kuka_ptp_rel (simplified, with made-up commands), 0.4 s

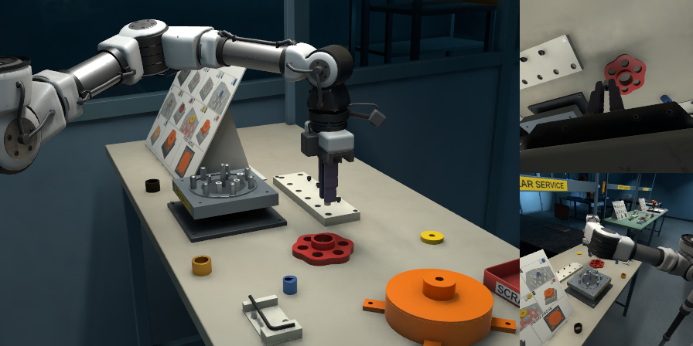R joints -42 103 93 97 -102 -86 -48, 763 -60 91, 0 1 -100, -10 -99 -1, 10. Torso joints 622. Base. Camera 266 -966 490, 36 87 -33, 92 -39 -3

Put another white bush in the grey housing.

PTP_REL {A1 -14.97, A2 2.62, A3 -4.56, A4 12.36, A5 -2.80, A6 -0.52, A7 2.06}
GRIP(6.5)
